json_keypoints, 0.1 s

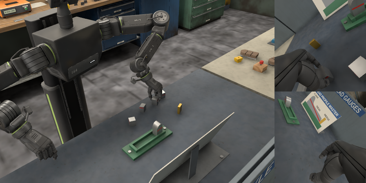R 383 -421 151, 0 1 -100, 95 30 0, 27, tips 13 12 105, 12 67 106, 5 37 62, -8 34 55, -18 33 50. L 418 184 33, -1 0 -100, -98 -22 1, 15, tips 13 -19 105, 12 -57 105, 5 -37 61, -9 -33 55, -18 -33 49. Base. Camera 1003 -657 806, -53 63 -57, 79 61 -5
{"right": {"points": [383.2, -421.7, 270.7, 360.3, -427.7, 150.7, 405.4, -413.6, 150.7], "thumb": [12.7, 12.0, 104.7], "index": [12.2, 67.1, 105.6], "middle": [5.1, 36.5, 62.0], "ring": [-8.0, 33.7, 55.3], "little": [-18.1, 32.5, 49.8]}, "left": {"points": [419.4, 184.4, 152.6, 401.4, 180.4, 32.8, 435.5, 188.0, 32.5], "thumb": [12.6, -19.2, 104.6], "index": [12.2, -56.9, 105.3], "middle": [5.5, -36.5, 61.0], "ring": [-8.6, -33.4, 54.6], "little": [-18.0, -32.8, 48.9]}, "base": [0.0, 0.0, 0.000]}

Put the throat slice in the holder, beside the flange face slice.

{"right": {"points": [383.1, -421.7, 270.7, 360.0, -427.9, 150.7, 405.5, -413.6, 150.7], "thumb": [12.8, 12.1, 104.7], "index": [12.2, 67.2, 105.6], "middle": [5.2, 36.5, 61.3], "ring": [-8.0, 33.8, 55.4], "little": [-17.9, 32.5, 49.6]}, "left": {"points": [419.1, 184.4, 153.0, 408.5, 182.1, 33.0, 428.0, 186.4, 32.9], "thumb": [14.6, -37.2, 99.6], "index": [15.4, -40.4, 100.5], "middle": [5.5, -36.5, 58.0], "ring": [-8.6, -33.4, 52.5], "little": [-17.0, -32.8, 46.9]}, "base": [0.0, 0.1, 0.000]}
